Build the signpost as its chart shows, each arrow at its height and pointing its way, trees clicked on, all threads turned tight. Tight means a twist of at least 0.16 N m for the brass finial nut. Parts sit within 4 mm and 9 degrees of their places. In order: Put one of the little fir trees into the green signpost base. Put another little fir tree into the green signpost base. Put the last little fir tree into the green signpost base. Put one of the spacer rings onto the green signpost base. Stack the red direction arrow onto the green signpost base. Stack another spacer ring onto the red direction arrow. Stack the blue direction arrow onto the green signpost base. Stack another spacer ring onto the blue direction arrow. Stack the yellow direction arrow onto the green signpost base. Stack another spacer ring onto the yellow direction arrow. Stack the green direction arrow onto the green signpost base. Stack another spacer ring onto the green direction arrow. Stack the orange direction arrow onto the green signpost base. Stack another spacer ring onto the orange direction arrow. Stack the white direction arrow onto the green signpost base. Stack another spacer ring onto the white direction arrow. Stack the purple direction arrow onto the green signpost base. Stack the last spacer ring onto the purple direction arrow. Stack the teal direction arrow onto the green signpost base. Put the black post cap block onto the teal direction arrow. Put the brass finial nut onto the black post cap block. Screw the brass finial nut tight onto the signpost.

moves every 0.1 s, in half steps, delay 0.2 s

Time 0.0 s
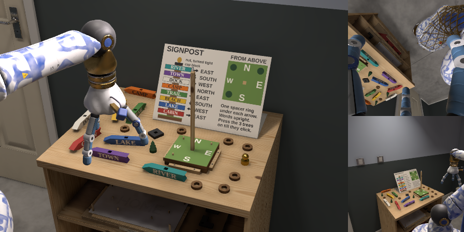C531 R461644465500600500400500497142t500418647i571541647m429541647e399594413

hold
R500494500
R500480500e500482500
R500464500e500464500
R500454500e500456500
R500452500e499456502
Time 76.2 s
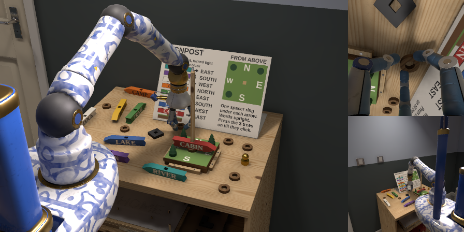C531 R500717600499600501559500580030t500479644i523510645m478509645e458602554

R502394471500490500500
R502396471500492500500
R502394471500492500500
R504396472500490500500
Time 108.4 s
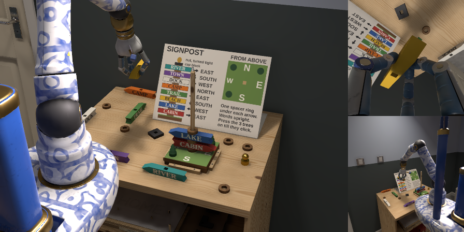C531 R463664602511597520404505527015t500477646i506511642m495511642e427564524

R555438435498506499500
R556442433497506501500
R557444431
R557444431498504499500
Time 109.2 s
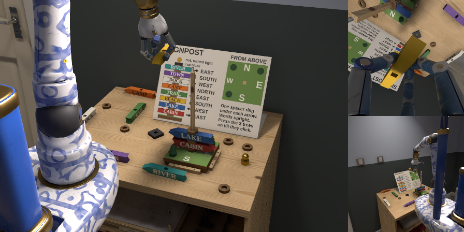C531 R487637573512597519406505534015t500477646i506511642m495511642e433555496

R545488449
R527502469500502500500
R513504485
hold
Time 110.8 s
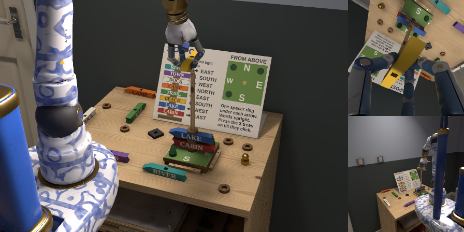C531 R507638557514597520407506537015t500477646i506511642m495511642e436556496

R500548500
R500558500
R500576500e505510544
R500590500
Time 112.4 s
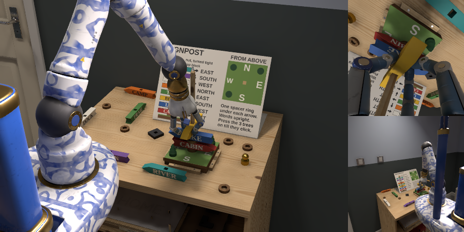C531 R508697557514597520408506538024t500475646i511513643m488513643e456569523

Rt500499500i504498500m496499500
Rt500502500i499498500m501499500
hold
hold
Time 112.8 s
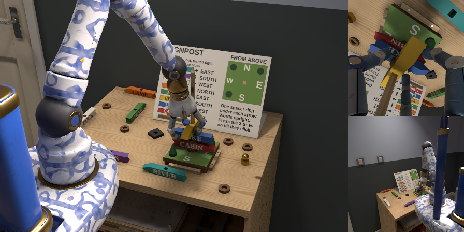C531 R508696557514597520408506538059t500463647i533519647m468518647e456569523

R495484497
R490468490e481478473
R484458475
R486456460500502500500
R497466443498508503500
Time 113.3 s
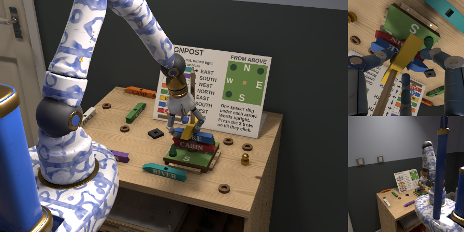C531 R507693556515597521408506538056t500464646i532518647m469518647e454567520

R514480430499514506500
R527494428497522510500
R533504434495532513500
R536514440493536512500
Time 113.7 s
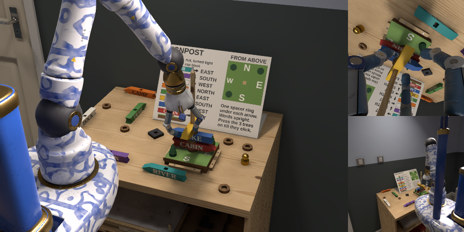C531 R506686544514597520410504543056t500464646i532518647m469518647e450562511

R539520444493534512500
R543524448493534512500
R549530454491536511500e546534537
R551532462491536508500e547542543
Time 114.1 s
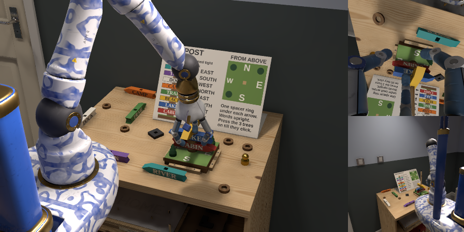C531 R514688530509599513423498564056t500464646i532518647m469518647e456564512

R553534468492536507500e551546540
R558536471492536507500e555552538
R558540478492532507500e555558533
R555548483495522504500e555560524
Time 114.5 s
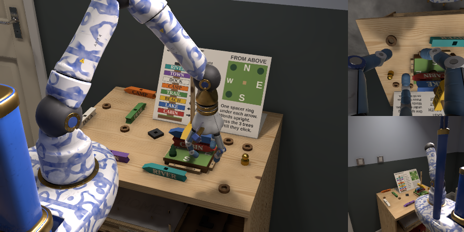C531 R525695521503600506444497583056t500464646i532518647m469518647e467573520

R544554488497512501500e550552512
R525550493e536538504
R511540497e524526502
R502522501
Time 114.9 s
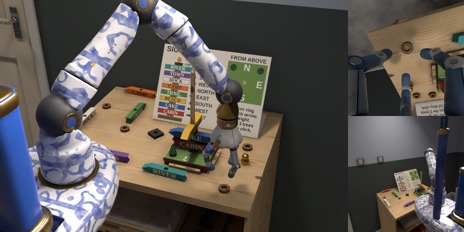C531 R536706517499600501459499591056t500464646i532518647m469518647e480586526

hold
hold
R500498500
R500502500
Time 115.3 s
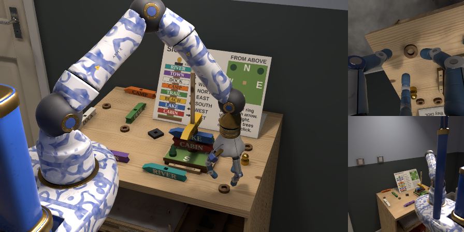C531 R538712517500600501460499592056t500464646i531518647m469518647e483590526

R500512500
R500526500
R500540500
R500546500
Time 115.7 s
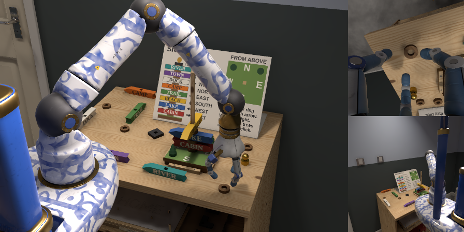C531 R538713517500600501460499591056t500464646i531518647m469518647e483590526

R501542498
R500534500t500503500i497498500m503499500
R500522500t500508500i492495500m507496500
R498512499t500512500i489494500m510494500
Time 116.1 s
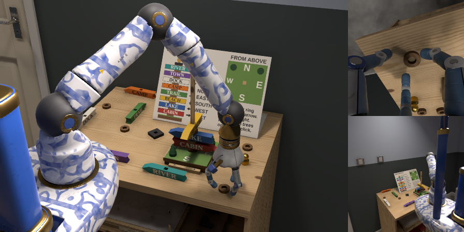C531 R538722517499600501460499591056t500464646i531518647m469518647e488596526

R498506499t500501500i498499500m502499500
Rt500505499i493496498m507496498
Rt500507498i490494496m510495496
Rt500509497i488493495m512494495
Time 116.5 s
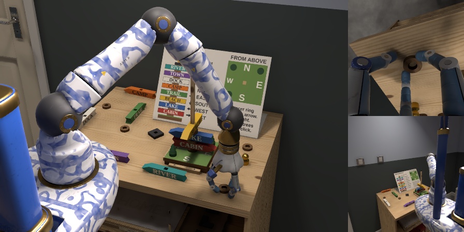C531 R538725516500600501460499592039t500473647i524514647m476514647e489598526

hold
Rm510497497
hold
Ri490498497
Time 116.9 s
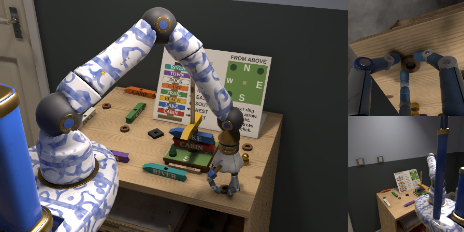C531 R538725516500600501460499592030t500480644i522510645m477510645e489598526

hold
hold
hold
hold
